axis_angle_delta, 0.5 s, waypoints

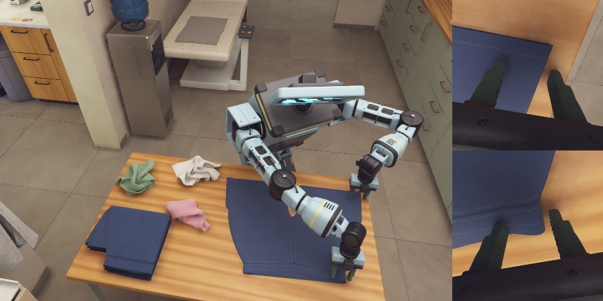R 734 -141 820, 21 -13 -97, 55 83 1, 50. L 449 167 818, 1 1 -100, 56 83 2, 50. Base. Camera 1096 -764 2033, -66 28 -69, 39 92 0

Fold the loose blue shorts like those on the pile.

right position: 0.0 0.0 -0.3; rotation: -0.15 -0.98 0.16 0.1
left position: 0.0 0.0 -0.4; rotation: -0.57 -0.65 -0.50 0.2
